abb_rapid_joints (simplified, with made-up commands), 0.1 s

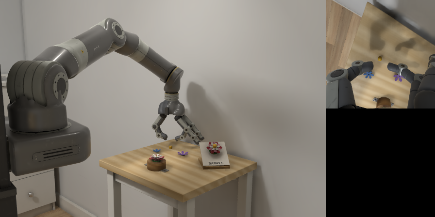R joints -38 68 -27 57 -132 -72 -91, 712 311 41, 0 0 -100, 55 -84 0, 34, tips 0 -30 158, 30 125 157, 0 27 160, -30 124 157. Torso joints 740. Base. Camera -236 -923 500, 58 79 -20, 81 -59 0
MoveAbsJ [-37.9,68.0,-26.5,56.6,-131.9,-71.7,-90.8], v10, fine, tool0;
g_MoveTo 34.0;
Set_thumb [0.0,-30.1,157.9];
Set_index [30.3,124.7,156.8];
Set_middle [0.0,27.2,160.1];
Set_ring [-30.3,124.4,157.3];
Set_torso [740.5];
Set_base [0.0,0.0,0.0];

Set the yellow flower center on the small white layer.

MoveAbsJ [-37.8,68.2,-26.4,56.8,-131.8,-70.9,-91.4], v40, fine, tool0;
g_MoveTo 34.1;
Set_thumb [0.0,-30.0,158.0];
Set_index [30.3,124.3,157.2];
Set_middle [0.0,27.7,160.0];
Set_ring [-30.3,124.7,157.0];
Set_base [-0.1,0.0,0.0];
